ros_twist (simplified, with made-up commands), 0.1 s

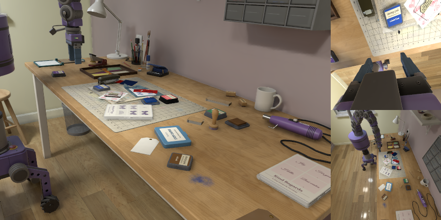R 389 -291 156, 0 0 -100, -9 -100 0, 81. Base. Camera -98 -1576 434, 59 72 -37, 78 -62 5

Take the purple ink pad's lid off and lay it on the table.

twist: {linear: {x: 0.018, y: 0.239, z: -0.013}, angular: {x: 0.06, y: -0.02, z: -0.12}}
gripper: {position: 0.081}
cmd_vel: {linear: {x: 0.000, y: 0.000}, angular: {z: 0.00}}
